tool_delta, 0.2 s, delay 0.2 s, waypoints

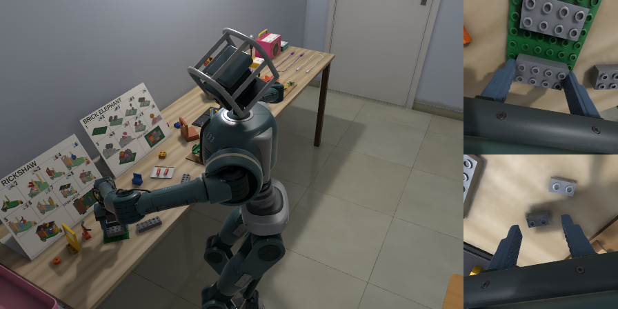R 20 1144 1918, 0 100 1, 35 1 -94, 54. L -464 1159 1131, 0 100 -1, 97 0 25, 63. Base. Camera 1194, -1 59 81, 100 2 0

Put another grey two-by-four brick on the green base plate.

R500500500 L500499505500500498491 B500500500
